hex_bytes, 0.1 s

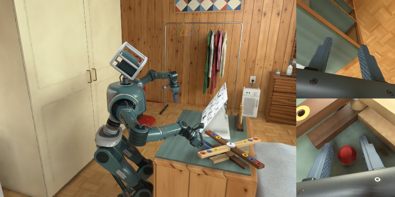R 343 663 1124, 81 58 -8, -9 -1 -100, 44. L 215 585 1728, 14 99 4, -12 -2 99, 44. Base. Camera 1544, 0 31 95, 100 1 0

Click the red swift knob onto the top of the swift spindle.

7D780181D80080080099080080080080080080098D800800800
